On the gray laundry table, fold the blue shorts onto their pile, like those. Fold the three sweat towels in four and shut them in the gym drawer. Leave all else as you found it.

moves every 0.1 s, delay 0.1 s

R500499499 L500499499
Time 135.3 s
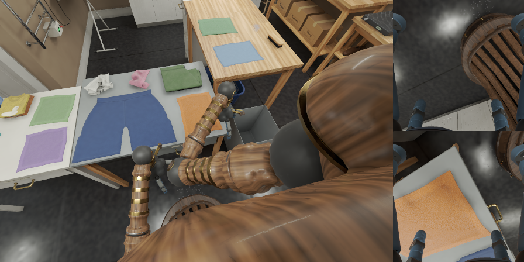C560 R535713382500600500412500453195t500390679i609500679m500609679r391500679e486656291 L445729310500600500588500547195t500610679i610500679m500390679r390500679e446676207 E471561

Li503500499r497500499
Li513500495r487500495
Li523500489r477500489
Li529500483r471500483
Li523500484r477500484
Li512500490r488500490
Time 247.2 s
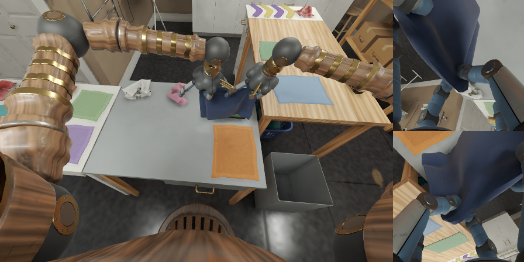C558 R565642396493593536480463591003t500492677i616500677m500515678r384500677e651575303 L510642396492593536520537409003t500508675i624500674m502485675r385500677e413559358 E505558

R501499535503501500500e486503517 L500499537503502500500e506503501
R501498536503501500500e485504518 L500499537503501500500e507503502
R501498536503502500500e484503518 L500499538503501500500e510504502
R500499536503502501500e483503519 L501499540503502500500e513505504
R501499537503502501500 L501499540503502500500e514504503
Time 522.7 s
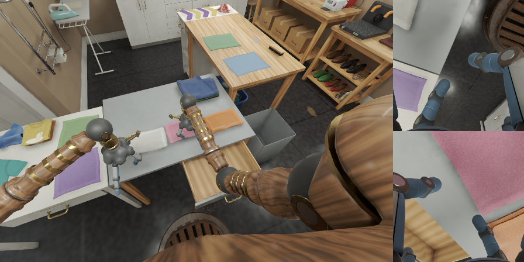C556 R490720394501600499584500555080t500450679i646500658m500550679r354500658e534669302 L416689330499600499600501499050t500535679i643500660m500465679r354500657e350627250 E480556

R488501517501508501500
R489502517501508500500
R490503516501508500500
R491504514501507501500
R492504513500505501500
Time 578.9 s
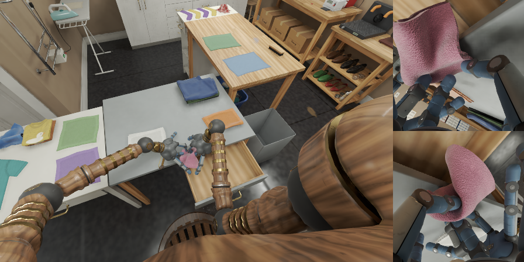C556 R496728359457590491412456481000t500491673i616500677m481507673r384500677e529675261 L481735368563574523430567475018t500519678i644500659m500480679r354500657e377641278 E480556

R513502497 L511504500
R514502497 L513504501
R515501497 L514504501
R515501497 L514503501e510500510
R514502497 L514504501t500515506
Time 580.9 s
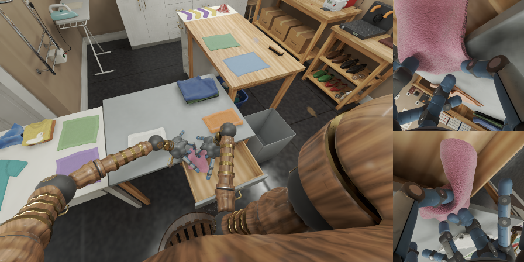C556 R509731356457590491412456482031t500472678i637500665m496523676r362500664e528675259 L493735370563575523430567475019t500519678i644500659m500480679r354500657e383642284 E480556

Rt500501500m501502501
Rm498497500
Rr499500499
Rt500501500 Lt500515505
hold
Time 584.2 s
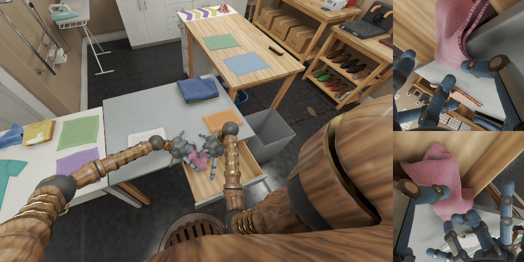C556 R512730357457590491412456482045t500468679i646500657m500532679r354500657e539677260 L493735370563575523430567475019t500519678i644500659m500480679r354500657e383641284 E480556

Re510501502
hold
Re509501502 Lt500513506
hold
Re508501502
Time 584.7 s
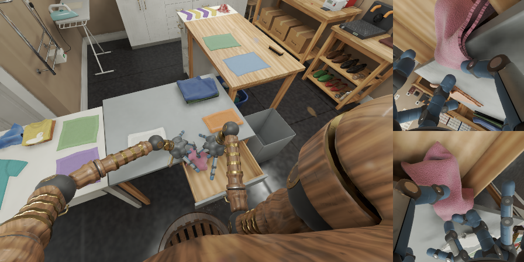C556 R512730357457590491412456482045t500468679i646500657m500532679r354500657e544677260 L492735370562575523430567475018t500519678i644500659m500480679r354500657e383641284 E480556

hold
Re508500503 Lt500514506
hold
Re507500503
hold
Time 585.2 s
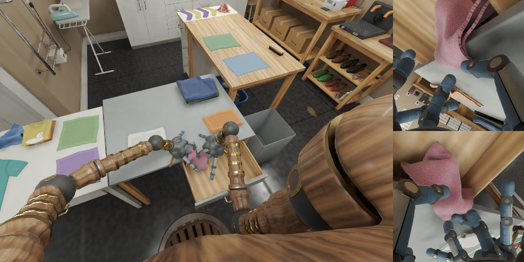C556 R512730357457590491412456482045t500468679i646500657m500532679r354500657e547677260 L492735370562575523430567475019t500519678i644500659m500480679r354500657e383641284 E480556

Re506501502
Lt500513507
hold
Re506500502
Lt500514506
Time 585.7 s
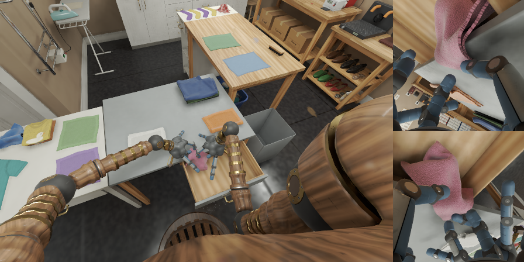C556 R513730358457590491412456482045t500468679i646500657m500532679r354500657e550677260 L492735370562575523430566475018t500518679i644500659m500480679r354500657e383641284 E480556

Re506500503
Lt500514505
Re505500502
Lt500515505
Re505500503
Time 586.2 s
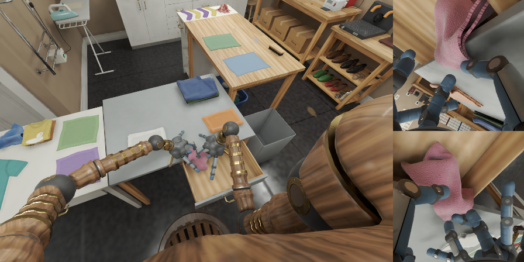C556 R512730357457590491412456482045t500468679i646500657m500532679r354500657e552678260 L492735370562575523429566475018t500518678i644500659m500480679r354500657e383641284 E480556

hold
Re505500503
hold
hold
Re505500502
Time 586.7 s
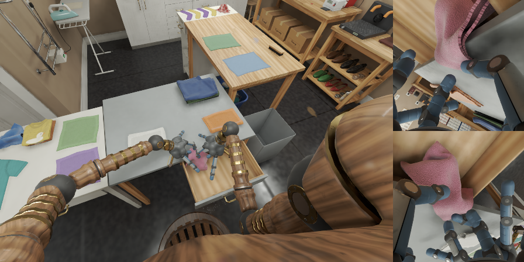C556 R512730357457590491412456482045t500468679i646500657m500532679r354500657e554677261 L492735370562575523430566475019t500519678i644500659m500480679r354500657e383641284 E480556

hold
Re506500503
hold
Re505500503
hold
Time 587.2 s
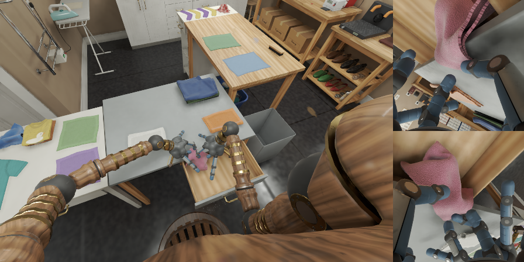C556 R512730358457590491412456482045t500468679i646500657m500532679r354500657e557677261 L492735370562575523430566475019t500519678i644500659m500480679r354500657e383641284 E480556

Re505499503
hold
Re505500503
hold
Re505500503
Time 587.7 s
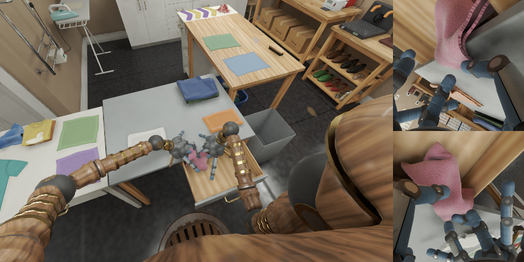C556 R512730357457590491412456482045t500468679i646500657m500532679r354500657e560677262 L492735370562575523430566475018t500519678i644500659m500480679r354500657e383641284 E480556

hold
Re506499503
hold
Re507499503
hold
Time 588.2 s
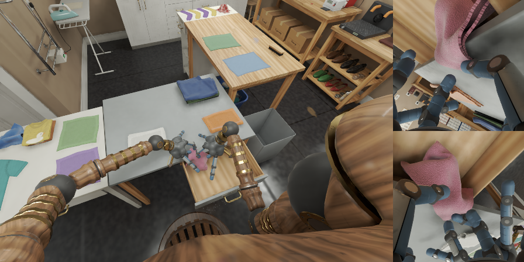C556 R512730358457590491412456482045t500468679i646500657m500532679r354500657e563677262 L492735370562575523430566475019t500519678i644500659m500480679r354500657e383641284 E480556

Re508499503 Lt500514506
Re510499504
Re509499504
Re508499504
Re509499504
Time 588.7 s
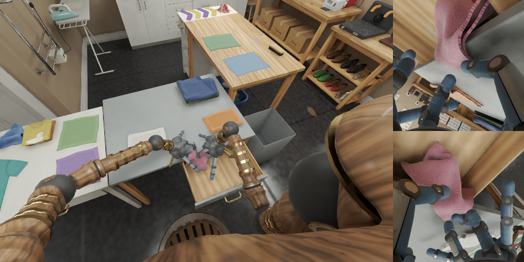C556 R512730358457590491412456482045t500468679i646500657m500532679r354500657e568676263 L492735370562575523430566475019t500519678i644500659m500480679r354500657e383641284 E480556

R500500499e510499504
R501498500e508499504
R505493501501499499500e502499504
R509488502501498498500e496500504
R512486504501498497500e492501506
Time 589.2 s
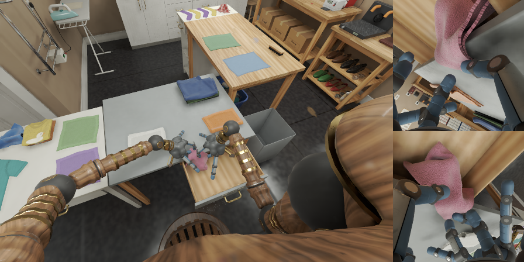C556 R514728358458590491412457480045t500468679i646500657m500532679r354500657e573676265 L492735370562575523429566475019t500519678i644500659m500480679r354500657e383641284 E480556

R514484505501498496500
R516483505501497496500
R517483506501497496500
R518484509501497495500
R516486510501497496500
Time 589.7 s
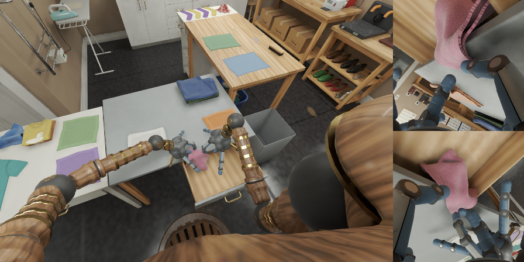C556 R523720362465593491410464475045t500468679i646500657m500532679r354500657e569676268 L492735370562575523430566475019t500519678i644500659m500480679r354500657e383641284 E480556

R510490507501498497500
R506494504500498497500
R505495503
R505496503501499498500e492500506
R506496504e499500506
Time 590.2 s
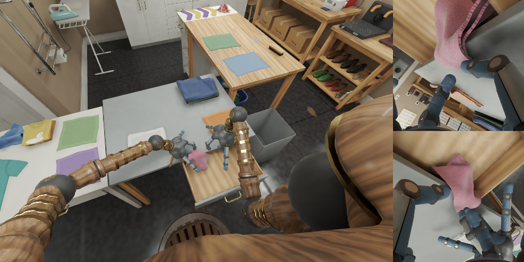C556 R528715365469595491410468472045t500468679i646500657m500532679r354500657e559677272 L492735370562575523430566475018t500519678i644500659m500480679r354500657e383641284 E480556

R505496503500499499500e498500507
R505496502500499499500e502499507
R505496503501499498500e508498507
R506496505501499498500e514498508
R506495505e518497510
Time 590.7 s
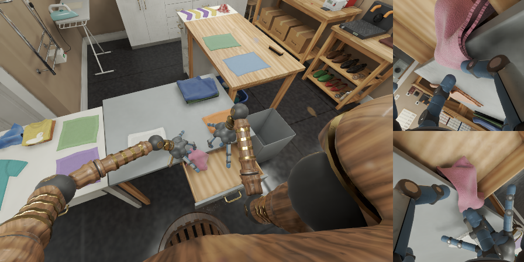C556 R531713368472596491409471470045t500468679i646500657m500532679r354500657e561677275 L492735370562575523430566475019t500519678i644500659m500480679r354500657e383641284 E480556

R507495506501499499500e524496511
R508494507501499498500e532494514
R508494507501499498500e533492515
hold
R501499500
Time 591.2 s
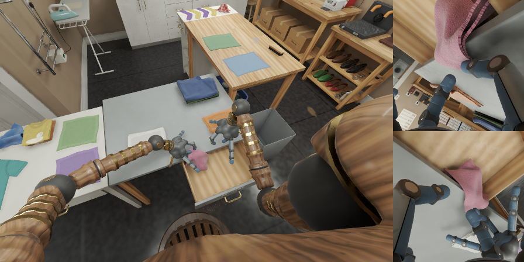C556 R535710372476597491409474468045t500468679i646500657m500532679r354500657e575674281 L492735370562575523429566475019t500519678i644500659m500480679r354500657e383641284 E480556

hold
hold
L499504501499500501500
L497505504499500503500
L495505507499500504500t500514506
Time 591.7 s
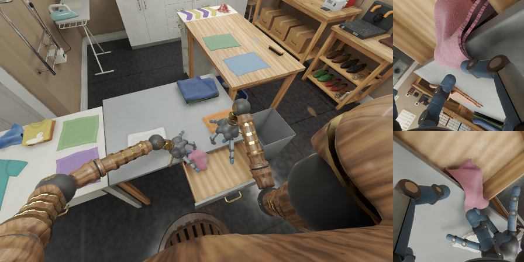C556 R535710372475597491409474468045t500468679i646500657m500532679r354500657e575674281 L492735371562576522429565474018t500518678i644500659m500480679r354500657e383641284 E480556

L494504508499500504500
L492504509498500505500
L492504509498500505500
L491505509498500505500
L491504510499500506500t500516507
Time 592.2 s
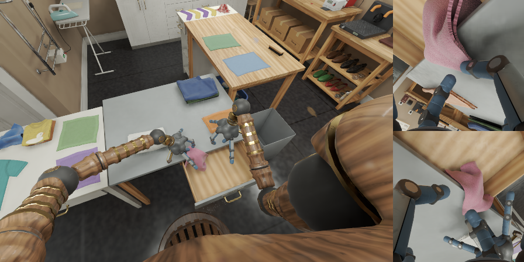C556 R535710372475597491409474468045t500468679i646500657m500532679r354500657e575674281 L489736375556581519424559472017t500517677i644500659m500480679r354500657e385638290 E480556

L491504511499500506500e507489517
L490504511498500506500t500517507e509489517
L490504512498500507500e510491516
L490505512498500507500e512492516
L489505512498500507500t500517507
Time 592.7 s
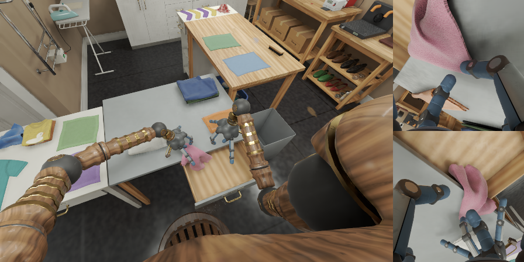C556 R535710372475597491409474468045t500468679i646500657m500532679r354500657e575674281 L484736382546587516418548470017t500517677i644500659m500480679r354500657e389631300 E480556

L489505512498500507500t500518507
L489505512498500507500
L489505512498500507500t500519508
L489505512
L488505511500500502500
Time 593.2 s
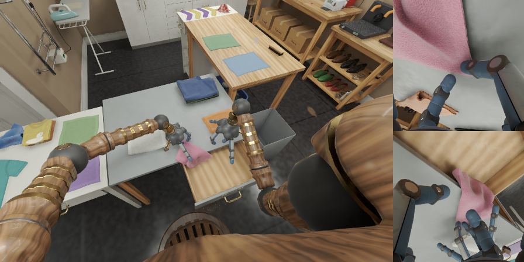C556 R534710372475597491409474468045t500468679i646500657m500532679r354500657e575674281 L479736388537592512413538469018t500518678i644500659m500480679r354500657e394627306 E480556

L487506511
L488506511
L488505510t500519508
L489506509e506499504
L490506509
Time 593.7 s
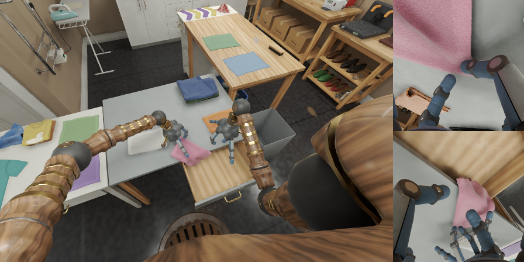C556 R534710372475597492409474468045t500468679i646500657m500532679r354500657e575674281 L474736394536593512413538469018t500518678i644500659m500480679r354500657e396625308 E480556

L490505509
L490506508
L490506507
L491506506
L493506505
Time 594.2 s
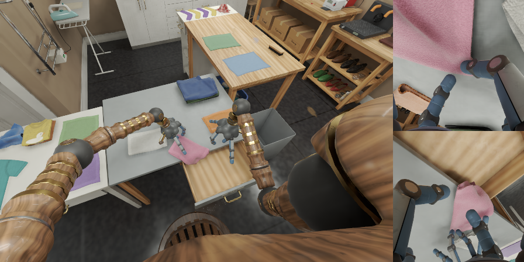C556 R534710372475597491409474468045t500468679i646500657m500532679r354500657e575674281 L471736399536593512413538469018t500518678i644500659m500480679r354500657e398625309 E480556

L495506502
hold
hold
hold
hold
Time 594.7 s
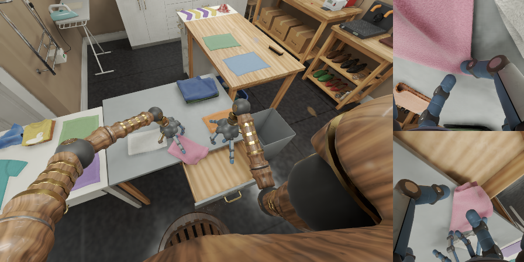C556 R534710372475597491409474468045t500468679i646500657m500532679r354500657e575674281 L470736400536593512413538469018t500518678i644500659m500480679r354500657e399625309 E480556

hold
hold
hold
Lt500520508
hold
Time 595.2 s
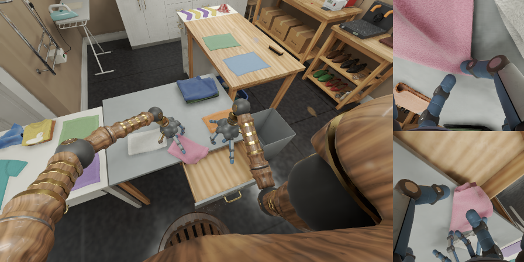C556 R534710372475597491409474468045t500468679i646500657m500532679r354500657e575674281 L470736400536593512413538469018t500518678i644500659m500480679r354500657e399625309 E480556

hold
hold
hold
R494501500t500505500m500495500e510496505 L496505499501500501500
R487503500m500490500e517494509 L495505500
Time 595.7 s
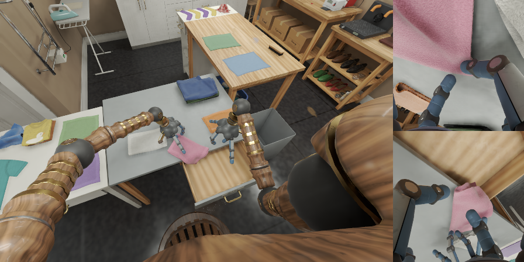C556 R534710372475597492409474468045t500468679i646500657m500532679r354500657e575674281 L470736400536593512413538469018t500518678i644500659m500480679r354500657e399625309 E480556

R484504500t500505500m500495500e517494511 L495505499
R482505500t500505500m500495500e515494511
R480506500t500505500m500497500e514493513
R479508500t500507496i498500502m500489495r503500502e513493514
R478510500500499501500t500502500i499500500m500498500r501500500e512493515
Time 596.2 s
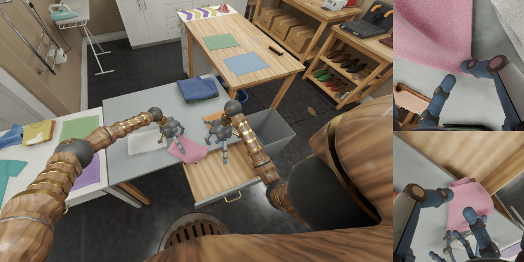C556 R523714372476597491409474468024t500478678i646500658m500521678r355500658e585670287 L469736400535593513413537469018t500518678i644500659m500480679r354500657e398625309 E480556

R478511501t500506497i499500501m500492496r502500502e509493516
R478513501500500501500t500511495i496500504m500485492r505500504e501496512
R479514501t500498502i504500496m500503502r498500499
R480516500t500494504i503500497
R482518500t500492504
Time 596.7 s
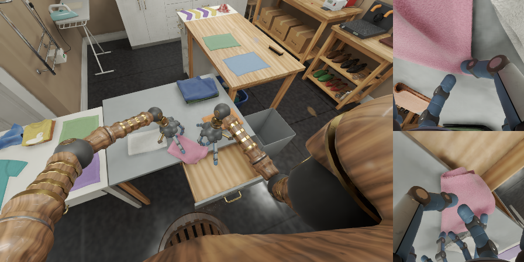C556 R512722373475596490409473467017t500480678i645500659m500517677r354500658e585669293 L469736400535593513413537469018t500518678i644500659m500480679r354500657e398625309 E480556

R486519500m500505502
R489519499
R492518499
R495518499
R498516499500500501500
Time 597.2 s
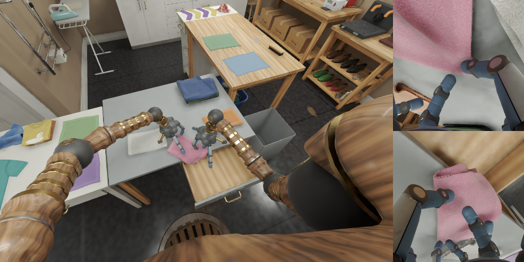C556 R507732374475596490409473467025t500478679i646500658m500522679r355500658e582669293 L469736400535593513413537469018t500518678i644500659m500480679r354500657e398625309 E480556

R499513499e495502499 Lt500519507
R500507499
hold
hold
Rt500496502
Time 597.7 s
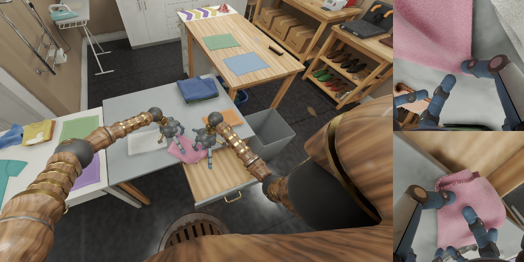C556 R507736374474596490410473467022t500481677i646500658m500522679r355500658e581670292 L469736400535593513413537469018t500519678i644500659m500480679r354500657e398625309 E480556

R498501499500500500500t500495503 Lt500518508
Rt500494503
hold
Rt500493503
Rt500493504
R499496499t500493504
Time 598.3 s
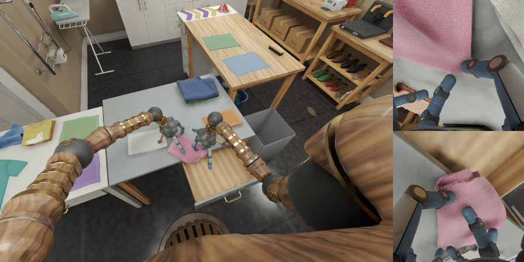C556 R507736374475596490409473467022t500480677i646500658m500522679r355500658e581670293 L469736400535593513413537469018t500518678i644500659m500480679r354500657e398625309 E480556

R500490499t500492504
R502485500
R503481500t500497501
R505480500t500503499
R508480500t500505498 Lt500518507
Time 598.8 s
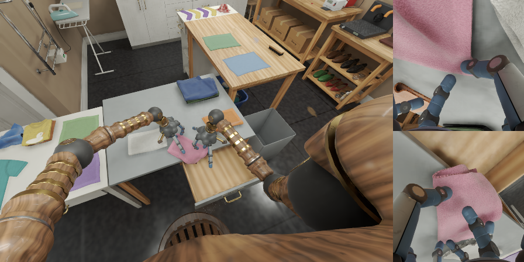C556 R507730374474596491410473467030t500472681i646500658m500522679r355500658e582669293 L469736400535593513413537469018t500518678i644500659m500480679r354500657e398625309 E480556

R510481501
R511484501e504498501
R510488500t500501499
R508490499500500500500
R505494499
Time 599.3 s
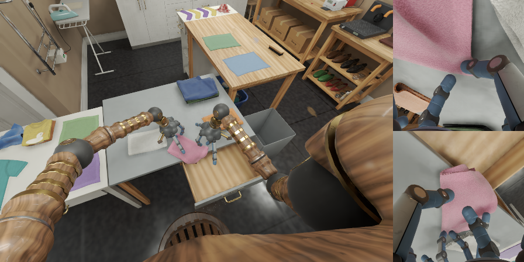C556 R513721375474596491410472467025t500477679i646500658m500522679r355500658e585668293 L469736400535593513413537469018t500518678i644500659m500480679r354500657e398625309 E480556

hold
hold
hold
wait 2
R499499500
hold
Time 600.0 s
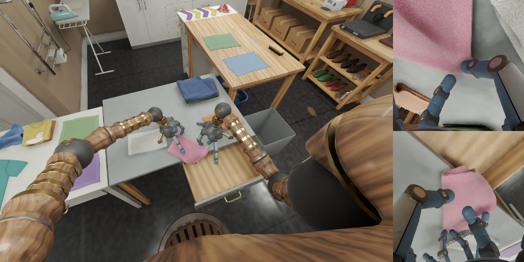C556 R514720375474596491410472467025t500478679i646500658m500522679r355500658e586668293 L469736400535593513413537469018t500518678i644500659m500480679r354500657e398625309 E480556

R499500499
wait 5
R500500498
R501501496
R501502495
R501502495499500500500
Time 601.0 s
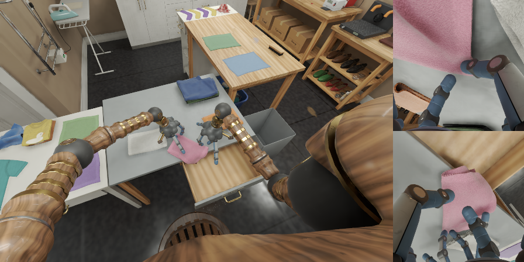C556 R515720374474596491410472467025t500478679i646500658m500522679r355500658e586669292 L469736400535593513413537469018t500518678i644500659m500480679r354500657e398625309 E480556

R502502495
R502502494
R502503492499501499500
R502503491
R503503492499500500500
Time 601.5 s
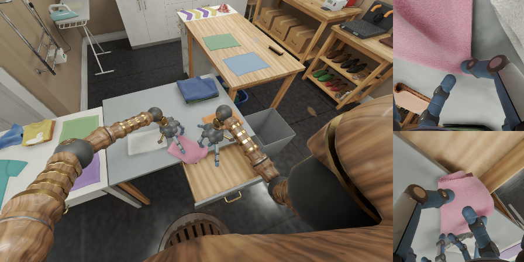C556 R516722371474596489409472469025t500478679i646500658m500522679r355500658e586669289 L469736400535593513413537469018t500518678i644500659m500480679r354500657e398625309 E480556

R503503491499500500500
R503504490
R502504489499500499500
R502504489498500500500
R502504489498500500500e497503493
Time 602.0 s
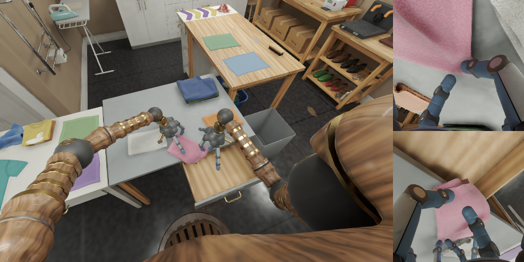C556 R517724367475596488409472469025t500478679i646500658m500522679r355500658e587670285 L469736400535593513413537469018t500518678i644500659m500480679r354500657e398625309 E480556

R502504488e495504491
R501503487498501500500e496503491
R500503487e496502491
R500503488499500500500e495503491
R500503488499500500500e494503491
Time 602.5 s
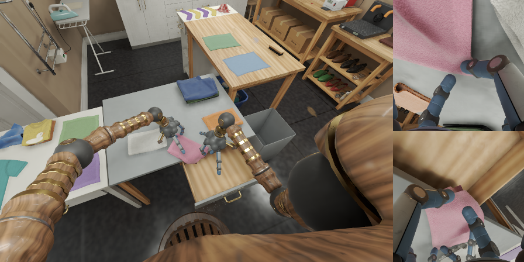C556 R518726360474595486409471471025t500478679i646500658m500522679r355500658e586671279 L469736400535593513413537469018t500518678i644500659m500480679r354500657e398625309 E480556

R499503487498500500500e493503490
R498503487498500500500e492503490
R497503487498500501500e491504490
R496503487e490504490
R496503488498500500500e489504490
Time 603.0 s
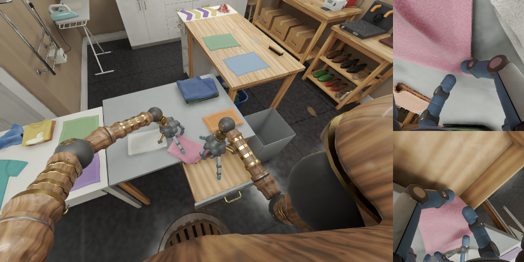C556 R518728354473595483409469472025t500478679i646500658m500522679r355500658e583673273 L469736400535593513413537469018t500518678i644500659m500480679r354500657e398625309 E480556

R496503489498501500500e487504491
R495504489498501501500e487504490
R494504490498500501500e486504491
R493503490e485504493
R492503491499500501500e485504493
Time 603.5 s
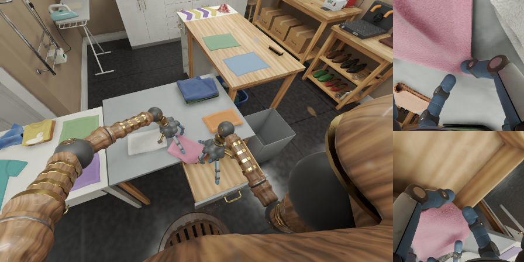C556 R515730348471594481409467474025t500478679i646500658m500522679r355500658e579674267 L469736400535593513413537469018t500518678i644500659m500480679r354500657e398625309 E480556

R492503493498500501500e484504494
R492502494498500501500e483503496
R492502495499500501500e484503496
R491501496e484503496
R491500497499500501500e484503498
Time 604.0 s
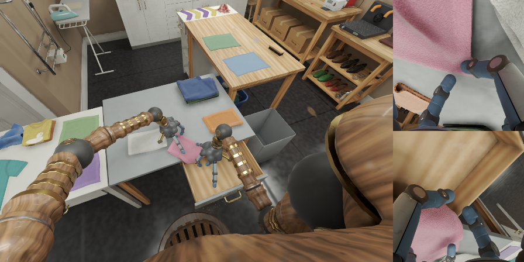C556 R511732345469593479410464475025t500478679i646500658m500522679r355500658e572676263 L469736400535593513413537469018t500518678i644500659m500480679r354500657e398625309 E480556

R492499499e484502499
R492499501500500501500e484502500
R492498502e485502501
R492498503500499501500e485502502
R492497504e485501503
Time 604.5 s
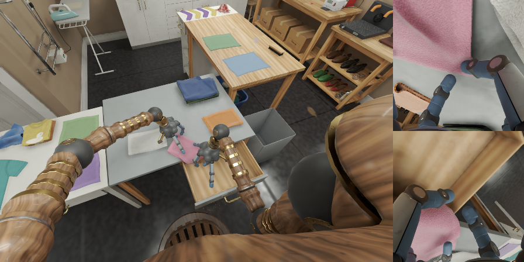C556 R507732345467592478411462475025t500478679i646500658m500522679r355500658e564677262 L469736400535593513413537469018t500518678i644500659m500480679r354500657e398625309 E480556

R493497505501500501500e487501504 Lt500518508
R494496507e488501504
R495495508501500500500e488501506
R496495508502500500500e488500506
R496495509e489500506
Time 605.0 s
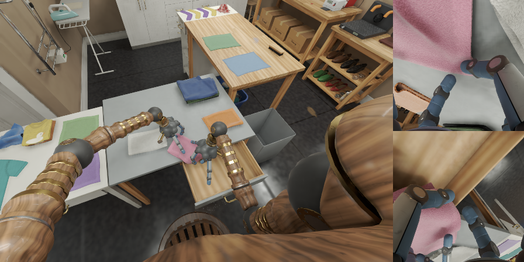C556 R504730349466592479412461474025t500478679i646500658m500522679r355500658e558677264 L469736400535593513413537469018t500518678i644500659m500480679r354500657e398625309 E480556

R497494510502500500500e490500508 Lt500518507
R498494510e492500509
R500494511502499500500e492500509
R500495511
R501495511502500500500
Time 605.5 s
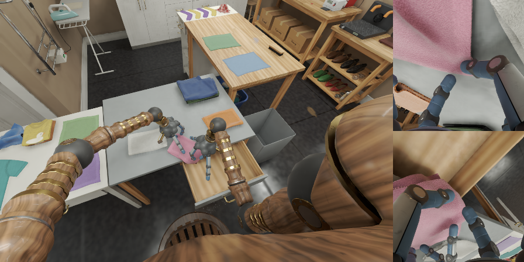C556 R502727354466592482412462472025t500478679i646500658m500522679r355500658e553677267 L469736400535593513413537469018t500518678i644500659m500480679r354500657e398625309 E480556

R501494511502500499500
R503494511502500499500
R504495511502500499500
R504495511502500499500
R504494511502500499500
